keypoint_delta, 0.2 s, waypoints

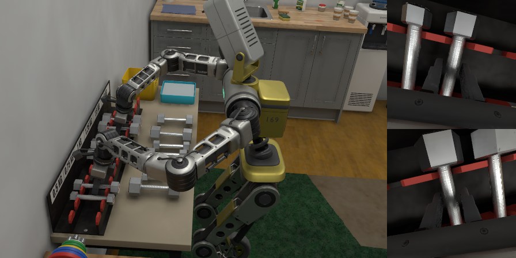R -277 889 1446, -24 95 21, 4 -21 98, 29. L -288 890 1056, -24 97 1, 3 0 100, 29. Base. Camera 942, 3 52 86, 100 -5 0

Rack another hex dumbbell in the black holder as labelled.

R499470500501503484503497516 L500470501501500515499500481 B500500500
